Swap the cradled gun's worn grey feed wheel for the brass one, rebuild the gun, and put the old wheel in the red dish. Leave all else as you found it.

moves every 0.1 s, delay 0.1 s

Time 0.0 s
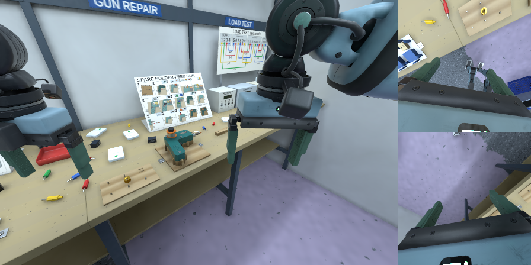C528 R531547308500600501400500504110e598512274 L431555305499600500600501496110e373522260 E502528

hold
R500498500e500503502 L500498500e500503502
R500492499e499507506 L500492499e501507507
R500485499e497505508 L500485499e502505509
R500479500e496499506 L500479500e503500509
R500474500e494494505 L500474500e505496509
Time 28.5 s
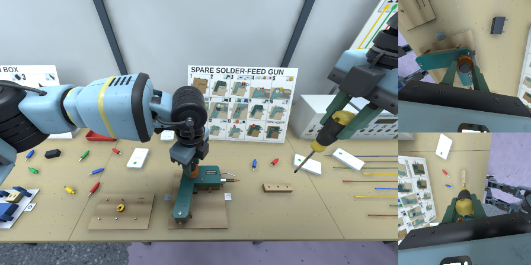C545 R567551303500600501521501402031e628515259 L495601311499600500570501572035e420539298 E500545

L500499500500557500500
L500500500499557500500
L500500500499556500500e500500500
L500500500500554500500
L500500500500545500500
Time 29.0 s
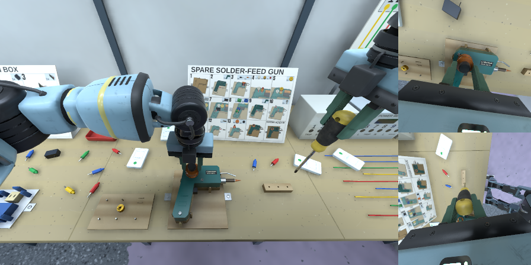C545 R567551303500600501521501402031e628515259 L495601311499600500596501474035e420539298 E500545

L500500500500532500500
L500500500500518500494
L500500500500507500500
hold
L500500500500500500494
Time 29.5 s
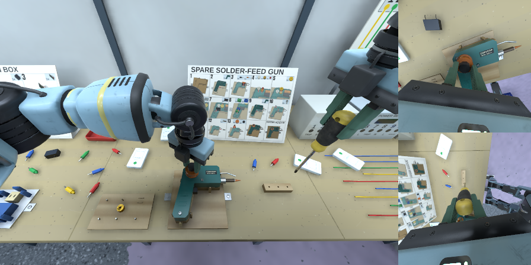C545 R567551303500600501521501402031e628515259 L495601311499600500583500444029e419540298 E500545

hold
L500500500500500500494
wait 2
L500500500500495500500
L500500500500487500500
L500500500500475500500
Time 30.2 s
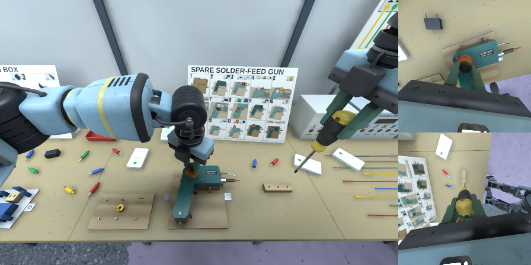C545 R567551303500600501521501402031e628515259 L495601311499600500588500452025e419540298 E500545

L500500500500460500500e501496500
L500500500500449500500
L500500500500445500500
L500500500500444500500
L500500500500443500500
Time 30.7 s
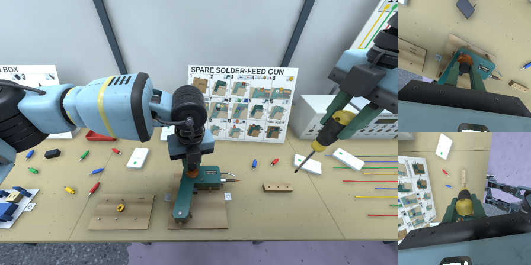C545 R567551303500600501521501402031e628515259 L495601311499600500591501542025e420539298 E500545

L500500500501443500500
L500500500501443500500e502495500
L500500500500443500500
L500500500500442500500
L500500500501443500500
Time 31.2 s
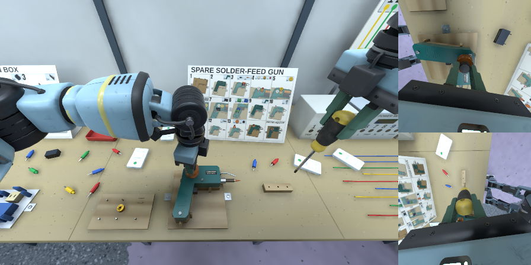C545 R567551303500600501521501402031e628515259 L495601311500600499505501600025e420538298 E500545

L500500500501443500500
L500500500500443500500e501496500
L500500500500443500500
L500500500501443501500
L500500500501442501500
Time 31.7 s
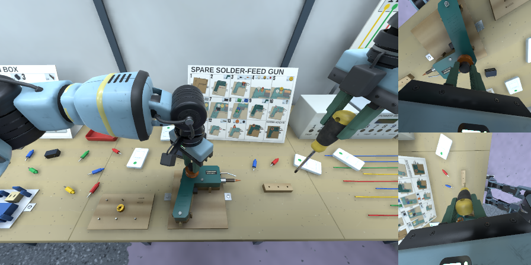C545 R567551303500600501521501402031e628515259 L495600311500600500414500551025e420537298 E500545

L500500500500442500500
L500500500500443500500e502496500
L500500500500443501500
L500500500500443501500
L500500500500444501500
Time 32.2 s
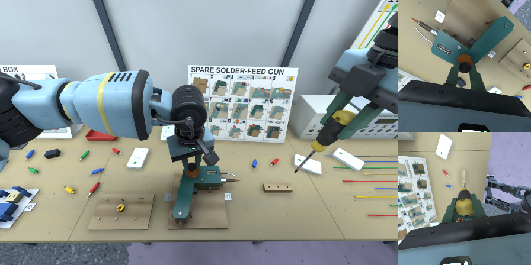C545 R567551303500600501521501402031e628515259 L495600311500600500415500447025e420536298 E500545

L500500500500446501500
L500500500500455500500
L500500500500468500500e502496500
L500500500500481500500
hold
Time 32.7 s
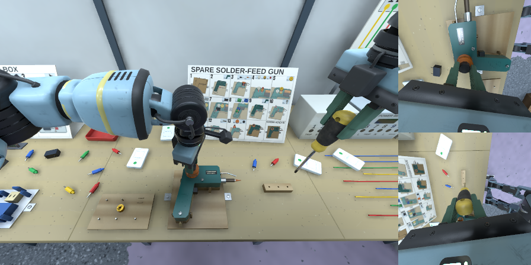C545 R567551302500600501521501402031e628515259 L495600311500600500472500404025e420534297 E500545

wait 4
L500501500
hold
hold
L500501500500500501510
hold
hold
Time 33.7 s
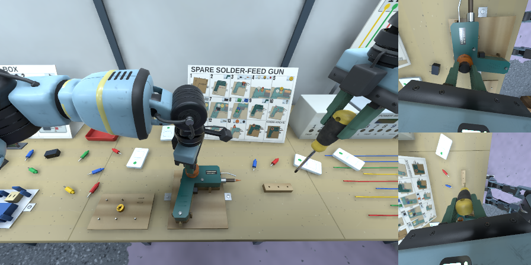C545 R567551303500600501521501402031e628515259 L495600311499600500473499404035e421534298 E500545

hold
L500500500500504499500
L500500500500512499500
L500500500500526500500
L500500500500541500500
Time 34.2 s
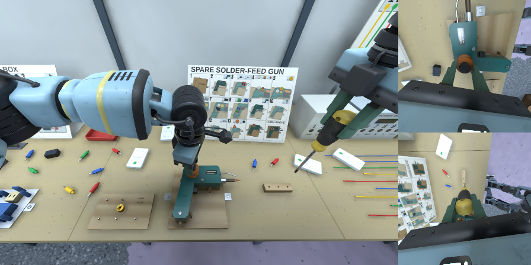C545 R567551303500600501521501402031e628515259 L495600311500600500460500408035e420535298 E500545

L500500500500550500500
L499500500500555500500e500501500
L499500500500556500500
L500500500500557500500
L500500500500557500500
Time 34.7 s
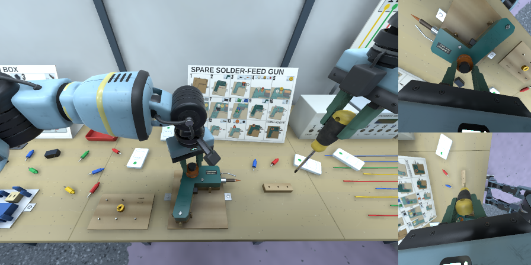C545 R567551303500600501521501402031e628515259 L495601311500600500401500483035e420537298 E500545

L500500500500557500500e500500500
L500500500500557500500
L500500499500557500500
L500500499500557500500
L500499500500557500500
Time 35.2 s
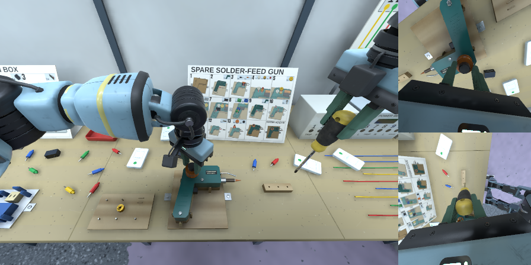C545 R567551303500600501521501402031e628515259 L495601311500600500440500580035e419538298 E500545

L500500500499557501500e500500500
L500501500499557501500
L500500500500557500500
L500500500500557499500e500500500
L500500501500557500500
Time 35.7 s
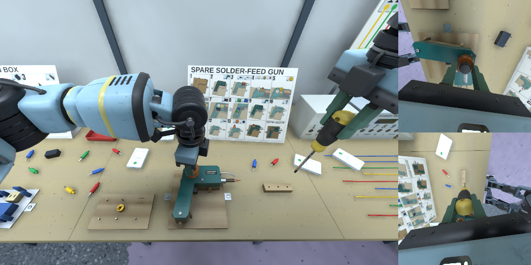C545 R567551303500600501521501402031e628515259 L495601311499600500542500591035e420539298 E500545

L500500500500557500500
L500500500499557500500
L500500500499557500500
L500500500500556500500e501499500
L500500500500554500500
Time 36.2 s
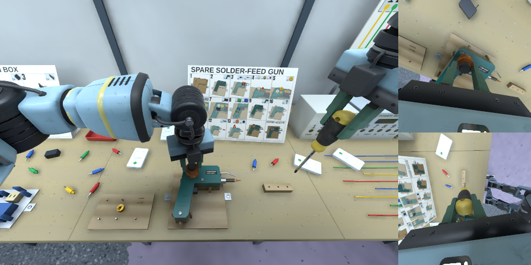C545 R567551303500600501521501402031e628515259 L495601311500600500600500504035e419540298 E500545

L500500500500546500500
L500500500500532500500
L500500500500518500494
hold
L500500500500501500494
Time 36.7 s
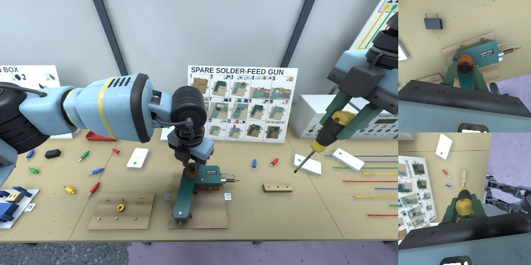C545 R567551303500600501521501402031e628515259 L495601311500600500583500445029e419540298 E500545

hold
L500500500500500500494
hold
L500500500500495500500
L500500500500487500500
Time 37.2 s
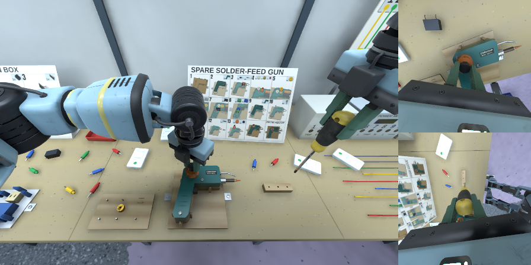C545 R567551303500600501521501402031e628515259 L495601311500600500584500445024e419540298 E500545

L500500500500475500500
L500500500500460500500e501496500
L500500500500449500500
L500500500500445500500
L500500500500444500500
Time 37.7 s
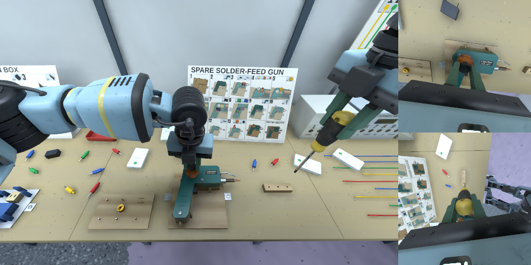C545 R567551303500600501521501402031e628515259 L495601311499600500599501511024e420539298 E500545

L500500500500443500500
L500500500500443500500e501495500
L499500500500442500500
L499500500501443500500
L499500500501443501500
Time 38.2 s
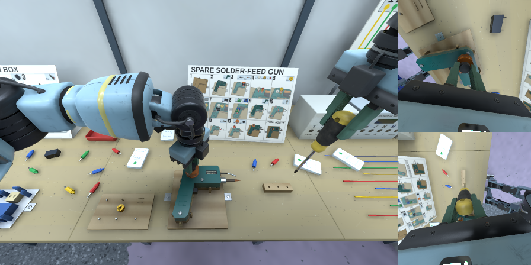C545 R567551303500600501521501402031e628515259 L495601311500600500536501593024e419538298 E500545

L500500500500443500500
L500500500500443500500
L500500500501443500500
L500500500501443500500e502495500
L500500500500442500500
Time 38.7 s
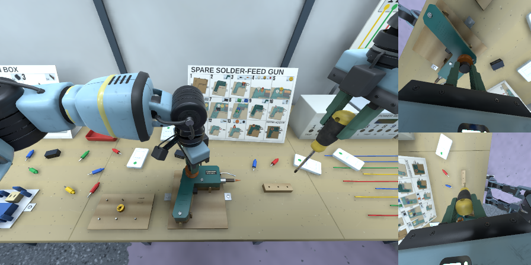C545 R567551303500600501521501402031e628515259 L495601311500600500434500576024e420537298 E500545

L500500500500443500500
L500500500501443501500
L500500500500443501500
L500500500500443500500
L500500500501442500500e502495500
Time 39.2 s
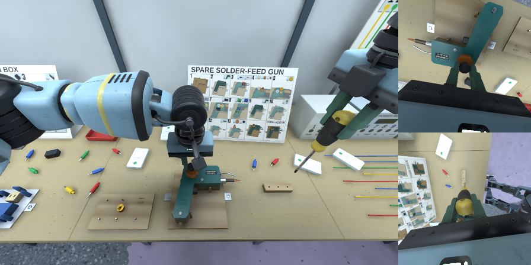C545 R567551303500600501521501402031e628515259 L495601311500600499403500477024e420537298 E500545

L500500500500443501500
L500500500500446500500
L500500500500455500500
L500500500500468500500
L500500500500481500500
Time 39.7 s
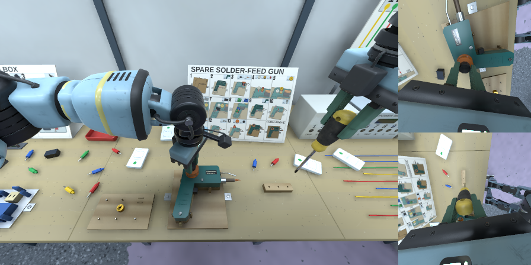C545 R567551302500600501521501402031e628515259 L495600311500600500463500407024e420535297 E500545

hold
hold
hold
L500500500500500500511
hold
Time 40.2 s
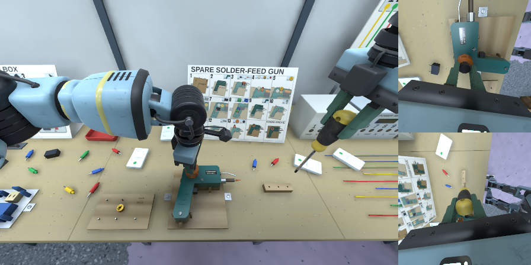C545 R567551303500600501521501402031e628515259 L495600311500600500473500404025e420535297 E500545

hold
hold
L500500500500504500500
L500500500500512500500
L500500500500526500500e501499500
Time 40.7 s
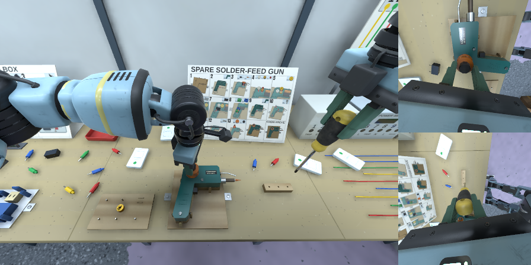C545 R567551302500600501521501402031e628515259 L495600311500600500469500405035e420535297 E500545

L500500500500541500500
L501499500500550500500
L500500500500554500500
L500500500500557500500e500500500
L500501500500558500500
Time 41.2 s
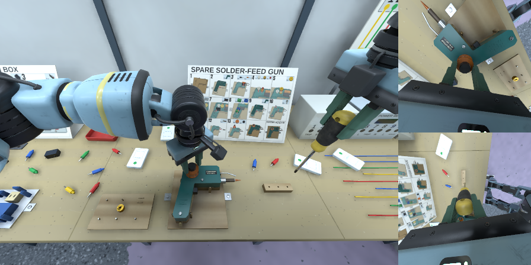C545 R567551303500600501521501402031e628515259 L495600311500600500408500461035e420536298 E500545

L500500500500557500500
L500500500500556500500
L500500500500557500500
L500500500500557500500e500500500
L500500500500557500500
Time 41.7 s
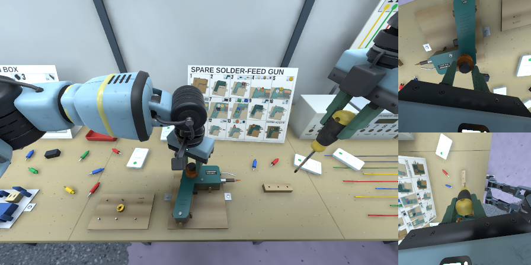C545 R567551303500600501521501402031e628515259 L495601311500600500423500564035e420537298 E500545

L500500500500557500500
L500500500499557501500
L500500500499557501500
L500500500500557500500e500500500
L499500500500557499500
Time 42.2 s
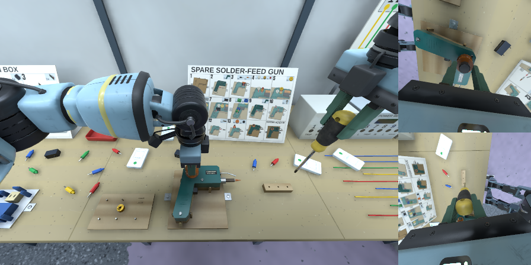C545 R567551303500600501521501402031e628515259 L495601311499600500521501598035e420538298 E500545

L500500500499557500500
L500500500499557500500e500500500
L500500500500557500500
L500500500500557500500
L500500500500556500500
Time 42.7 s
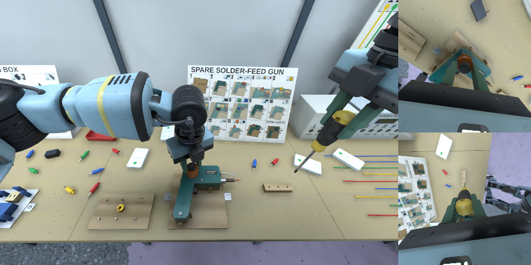C545 R567551303500600501521501402031e628515259 L495601311499600500597501526035e420539298 E500545

L500500500500554500500
L500500500499545500500e500499500
L500500500499532500500
L500500500500518500494
L500500500500507500500
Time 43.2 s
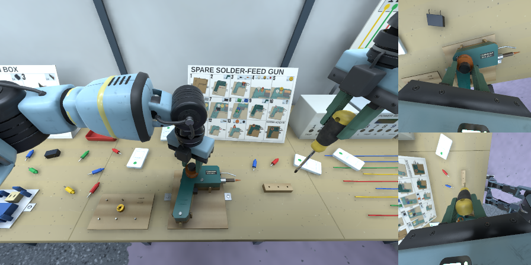C545 R567551303500600501521501402031e628515259 L495600311499600499585500448035e420540298 E500545

hold
L500500500500500500494
hold
L500500500500500500494
hold
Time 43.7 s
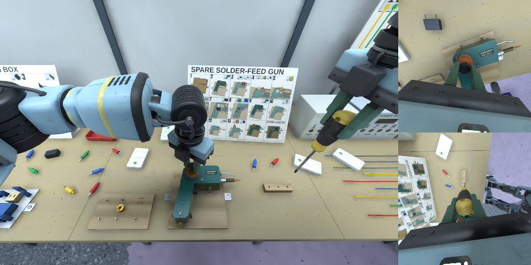C545 R567551303500600501521501402031e628515259 L495600311499600500583500445025e420540298 E500545

hold
L500500500500495500500
L500500500500487500500
L500500500500474500500
L500500500501460500500
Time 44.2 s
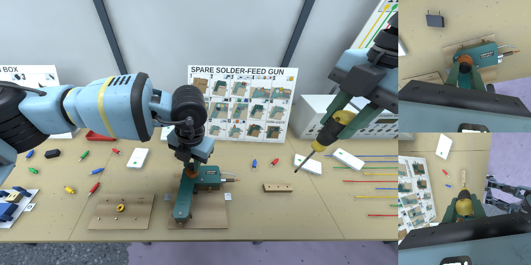C545 R567551303500600501521501402031e628515259 L495600311499600499593500464025e420540298 E500545

L500500500501450500500
L500500500500445500500e501496500
L500499500500443500500
L500499500500443500500
L500499500500443500500
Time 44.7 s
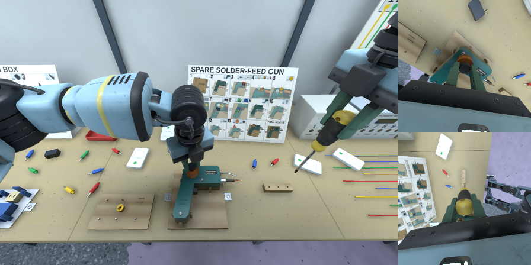C545 R567551303500600501521501402031e628515259 L495600311500600499579501561025e419539298 E500545

L500499500501443500500
L500499500501443501500
L500499500500443500500e502495500
L500499500500443500500
L500499500500443500500
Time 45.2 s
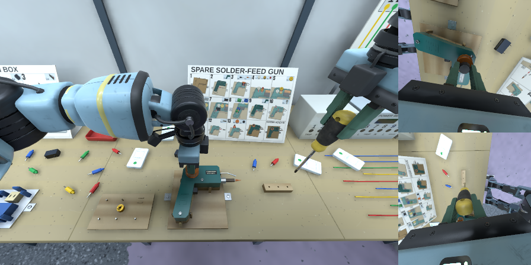C545 R567551303500600501521501402031e628515259 L495600311499600500483500598025e420538298 E500545

L500499500501443500500
L500499500501443500500
L500499500500443500500e502496500
L500499500500443500500
L500499500501443500500
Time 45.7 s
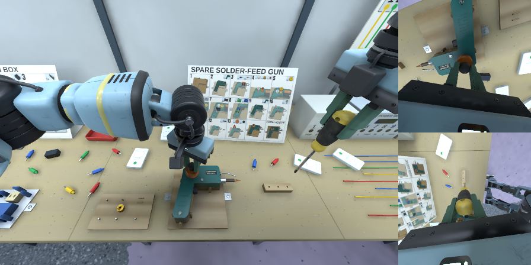C545 R567551303500600501521501402031e628515259 L495600311500600500405500530025e420537298 E500545

L500499500500443500500
L500499500500444500500e503494500
L500499500500446501500
L500499500500454501500
L500500500500468500500
